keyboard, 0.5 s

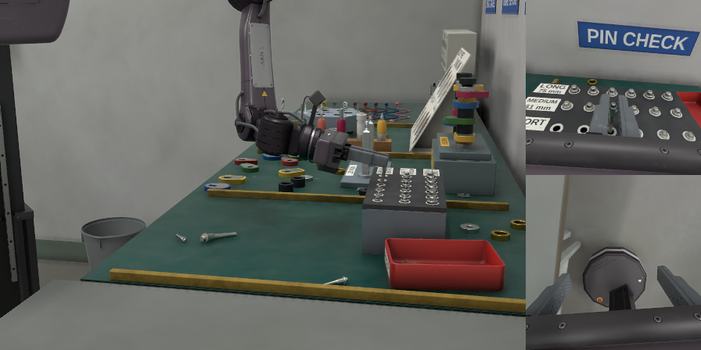R -489 307 808, 0 100 0, -99 0 -13, 110. L 219 267 1245, 96 20 -22, -23 1 -97, 10. Base. Camera 1311, 0 23 97, 100 1 0

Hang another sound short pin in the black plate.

L> a4 f27 w1 x10
